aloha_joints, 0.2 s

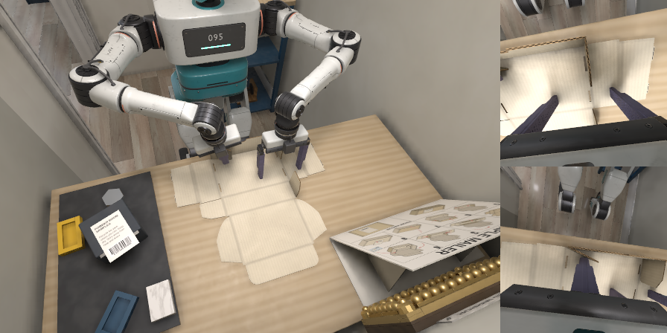R joints 99 25 -98 87 -68 82 -121, 456 -57 28, -16 18 -97, 0 98 18, 0. L joints 99 26 -99 87 -89 81 -120, 537 112 16, 15 0 -99, 1 100 0, 127. Torso joints 228. Base. Camera 938 -168 751, -50 21 -84, 31 95 6
[1.725, 0.458, -1.733, 1.518, -1.552, 1.413, -2.094, 1.00, 1.731, 0.439, -1.718, 1.514, -1.187, 1.426, -2.118, 0.00, 0.228, 0.000, 0.000, 0.000]

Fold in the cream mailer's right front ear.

[1.701, 0.449, -1.752, 1.511, -1.570, 1.393, -2.091, 1.00, 1.728, 0.432, -1.720, 1.532, -1.191, 1.419, -2.090, 0.00, 0.227, 0.000, 0.000, 0.000]
